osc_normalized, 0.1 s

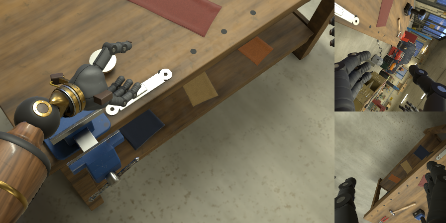R 666 7 441, 0 0 -100, 0 100 0, 126, tips 0 -75 145, 23 74 147, 0 74 147, -23 74 147. L 629 459 278, 77 -50 -40, 51 8 86, 71, tips 0 45 146, 23 -44 147, 0 -44 147, -23 -44 147. Camera 209 341 1020, 41 2 -91, 13 -99 3

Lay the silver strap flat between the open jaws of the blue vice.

[0.000, 0.000, 0.000, 0.000, 0.000, 0.000, -1.00, 0.000, 0.000, 0.000, 0.000, 0.000, 0.000, 0.000, 0.000, 0.000, 0.000, 0.000, 0.000, 0.039, 0.019, -0.007, -0.112, -0.030, 0.120, -0.26, 0.000, 0.000, 0.000, 0.000, 0.000, 0.000, 0.000, 0.000, 0.000, 0.000, 0.000, 0.000]
